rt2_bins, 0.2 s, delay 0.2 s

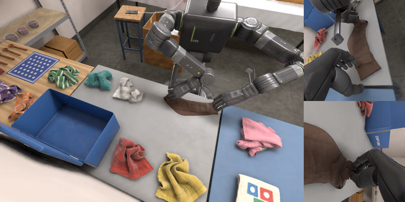R 454 -110 829, -35 -47 -81, 80 -60 0, 0, tips 18 46 122, 23 59 126, 4 55 124, -13 52 122, -27 53 109. L 478 160 851, 0 0 -100, -26 97 0, 55, tips 14 -12 125, 21 -82 125, 4 -82 126, -13 -82 122, -28 -85 109. Base. Camera 964 -108 1514, -53 -14 -84, -25 97 0

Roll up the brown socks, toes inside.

0 130 131 125 128 128 128 255 128 128 128 128 128 128 128 128 128 128 128 128 128 128 128 128 128 128 128 128 128 108 128 128 128 128 128 128 128 128 128 128 128 128 128 128 128 128 128 128
